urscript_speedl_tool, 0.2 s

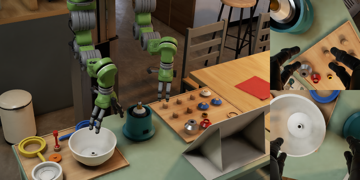R -102 961 1291, 0 100 0, 66 0 75, 126, tips 18 -74 147, 18 74 147, -18 74 147, -18 -74 147. L 159 971 1525, 0 100 -1, 16 1 99, 63, tips 19 39 146, 18 -39 146, -18 -39 146, -18 39 146. Base. Camera 1144, 1 53 85, 100 -2 0

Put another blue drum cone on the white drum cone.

speedl(in_tool([0.000, 0.000, 0.000, 0.00, 0.00, 0.00]), a=5) # right
rq_move(0) # right
set_thumb([0.000, 0.000, 0.000]) # right
set_index([0.000, 0.000, 0.000]) # right
set_middle([0.000, 0.000, 0.000]) # right
set_ring([0.000, 0.000, 0.000]) # right
speedl(in_tool([-0.170, 0.148, 0.089, 0.00, 0.00, 0.00]), a=5) # left
rq_move(128) # left
set_thumb([0.000, 0.000, 0.000]) # left
set_index([0.000, 0.000, 0.000]) # left
set_middle([0.000, 0.000, 0.000]) # left
set_ring([0.000, 0.000, 0.000]) # left
set_base([0.000, 0.000, 0.00])
